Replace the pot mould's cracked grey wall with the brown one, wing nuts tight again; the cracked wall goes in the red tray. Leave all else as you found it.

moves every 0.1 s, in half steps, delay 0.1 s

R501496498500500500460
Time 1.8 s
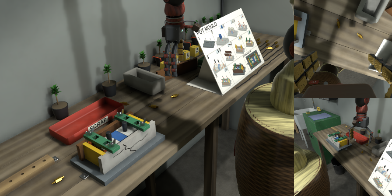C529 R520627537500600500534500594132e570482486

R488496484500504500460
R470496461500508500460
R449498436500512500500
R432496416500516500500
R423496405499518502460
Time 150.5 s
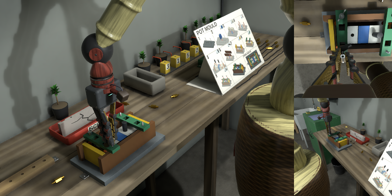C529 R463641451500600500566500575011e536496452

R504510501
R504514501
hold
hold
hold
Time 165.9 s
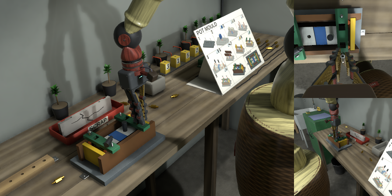C529 R486641477505600498566498575011e546491465

R504506501501500504500
hold
hold
R502508501500500500510
R502508501500500500506
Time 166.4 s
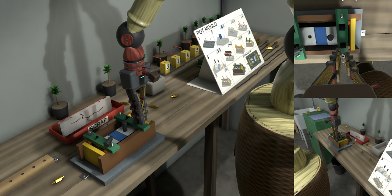C529 R486641477504600499566499575011e547491465

hold
hold
hold
hold
hold
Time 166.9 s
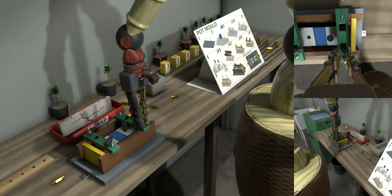C529 R485643477504600499566499575017e546491465

hold
hold
R504496501
hold
R502496501500496500500
R504498501501480504500
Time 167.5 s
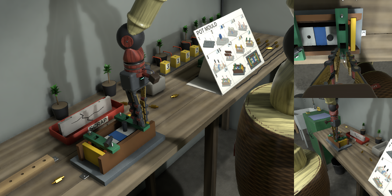C529 R486643477504600499565499576017e547491465

R506500502501466509483
R506498502502474507500
R504496501
hold
hold
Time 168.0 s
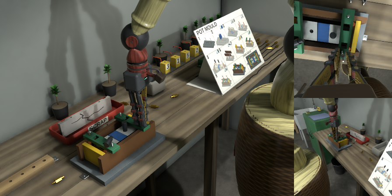C529 R486643477500600500552500585012e548490464

hold
hold
hold
hold
hold
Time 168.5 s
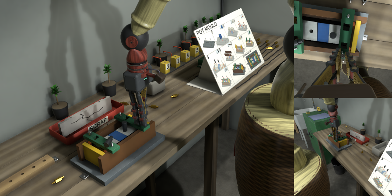C529 R486643477500600500552500585011e548490464

R502500501
R502500501500506500500
R502502501500544500500
R502502501499586502500
R502502501499610502500
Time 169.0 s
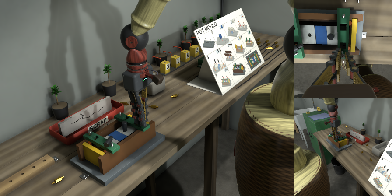C529 R486643477500600500575500567011e548490464

R502502501499608502511
R500500500500572500500
R500500500500530500500
R502500501
R504498501
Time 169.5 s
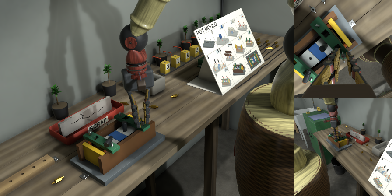C529 R486644477500600500598499521022e548491464

R504496501499500502500
R504492501
R502478501
R500464500500492500478
R492466500500458500500
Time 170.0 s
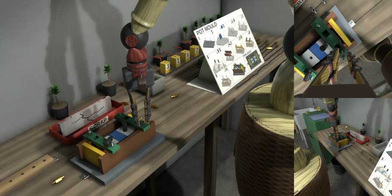C529 R486639477500600500597500525022e550489464

R485480502500422500500
R479492502500404500500
R477496501500400500500
R479498500500398500500
R480500502500402500500
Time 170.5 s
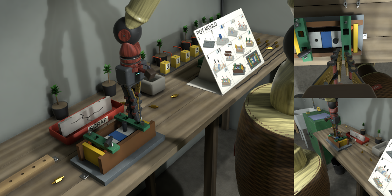C529 R480638477500600500544500590000e548489464

R487512502500430500500
R494522505500462500500
R503518524500486500500
R512506542
R530502537499500502500
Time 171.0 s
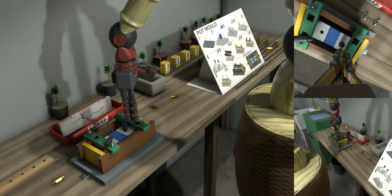C529 R479642481500600500520500598000e545492466

R549502517
R559502500
R562500490
R554496481
R546498475
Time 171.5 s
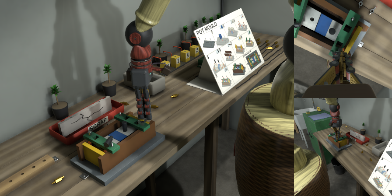C529 R491642481499600500520500598000e552489466

R520498462
R498498453
R475498454
R456496465
R445496487
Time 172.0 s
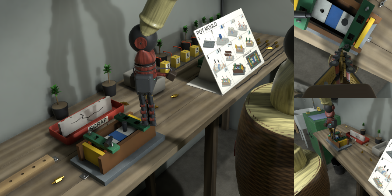C529 R489642471500600501520500598000e551489461

R446496506
R454494525
R466490542
R482490551
R500494552
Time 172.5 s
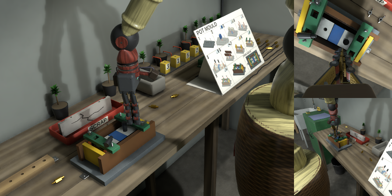C529 R478642478500600500520500598000e545492465

R523500539
R545504525
R557502505
R561500494
R560498483
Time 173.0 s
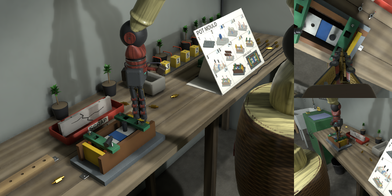C529 R489642482499600500520500598000e550490467

R549498478
R526498464
R506496456
R498498466
hold
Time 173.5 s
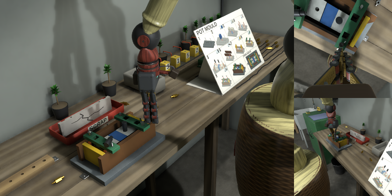C529 R494643474500600500520500598000e554488463

hold
hold
hold
hold
R483496486
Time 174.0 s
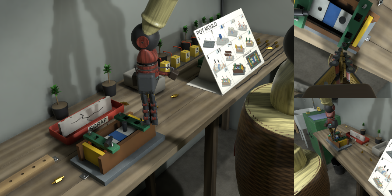C529 R494643474500600500520500598000e553488463

R464496476
R447496483
R444496499
R454494521
R461490536
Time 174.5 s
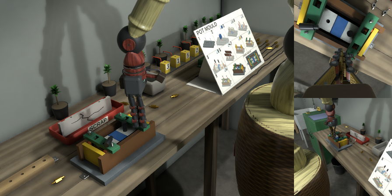C529 R482642472500600500520500598000e546491462

R479490548
R494494553
R518500543
R538504531
R553502510
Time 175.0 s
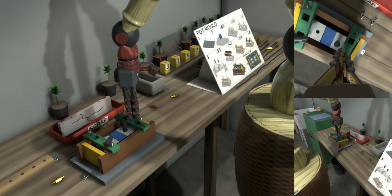C529 R482642483500600499520501598000e546492467

R558498497
R563498486
R554498481
R534498467
R508498454
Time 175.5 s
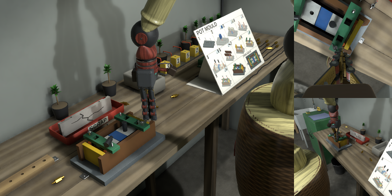C529 R494642479499600500520500598000e554488465

R483498453
R466498460
R451496476
R445494495
R453494517
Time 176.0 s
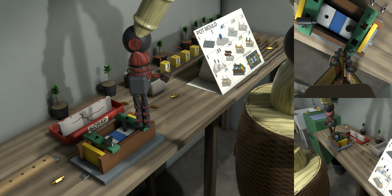C529 R485642471500600500520500598000e548490461

R458490533
R475490545
R489492549
R511496545
R530498537
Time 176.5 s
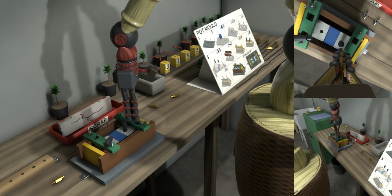C529 R480641482500600499520501598000e545492466

R549502517
R556504501
R562504488
R558500483
R539496470
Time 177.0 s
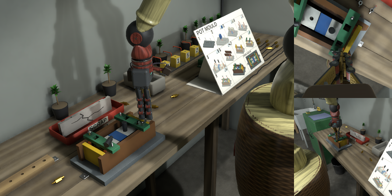C529 R493642481499600500520500598000e553489466

R516498457
R488498452
R472498456
R456498472
R449496490
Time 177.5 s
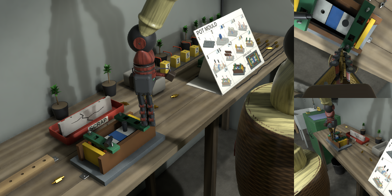C529 R487642471500600501520500598000e550489461

R453496510
R459494525499500502526
R482482524
R507470517
R529472513
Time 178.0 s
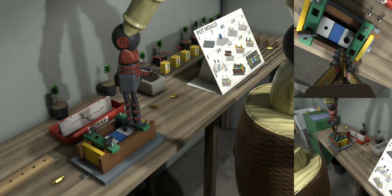C529 R482639475500600500520500598003e548490463

R539488514
R528498511
hold
hold
hold
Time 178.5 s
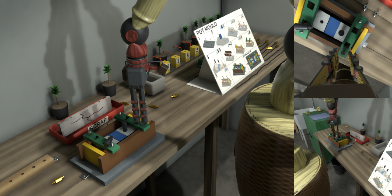C529 R486639477500600500520500598026e551488464

R504506501
R503516503
R503522503
R501520503
R504512501
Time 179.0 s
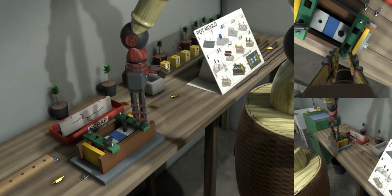C529 R486643477500600500520500598026e548491464

hold
Re484500503
R502496501500500500474
hold
hold
